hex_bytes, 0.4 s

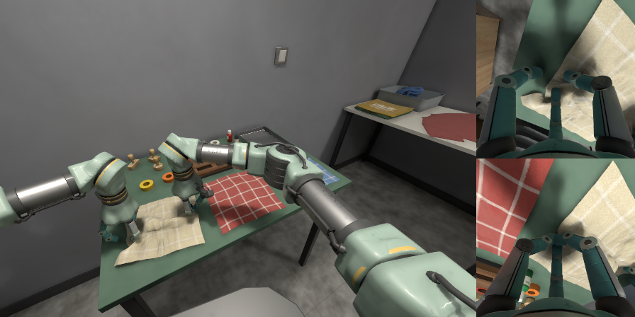R -151 500 423, 4 100 3, -88 5 -48, 0, tips 0 -6 146, 6 1 141, -7 7 147. L -338 516 335, -9 99 -5, 2 5 100, 36, tips 0 23 146, 28 -16 147, -20 -11 147. Base. Head -19 35. Camera 533, 0 57 82, 100 0 0

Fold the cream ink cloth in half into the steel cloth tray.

800800800800800800CFA8008008008008008008008008008008008008107FB802B42800800800800800800800800800800800800800800
